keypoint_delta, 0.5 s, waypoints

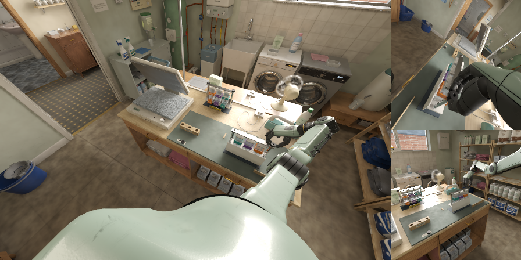R 469 690 456, 0 100 0, -80 0 59, 27, tips 20 32 148, 31 79 150, 8 78 149, -13 48 79. Base. Camera 944, 0 78 63, 100 0 0

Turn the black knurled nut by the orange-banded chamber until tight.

R500500500485500492516500508t500499500i500497499m500497499r500500500 B500500500
